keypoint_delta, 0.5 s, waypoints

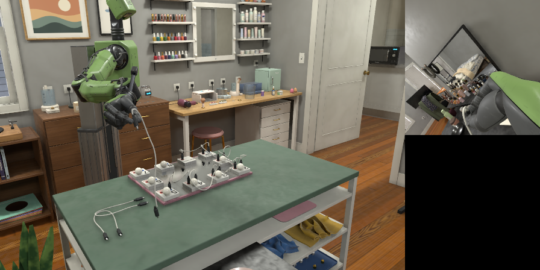R -183 201 803, 67 26 -70, -73 3 -69, 0, tips 14 36 125, 16 58 126, 7 44 65, -10 43 58. Base. Camera 1415, -1 29 96, 100 2 0

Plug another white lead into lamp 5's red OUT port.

R500500500497500497503500503t502508498i501491497m500500500r500500500 B500500500
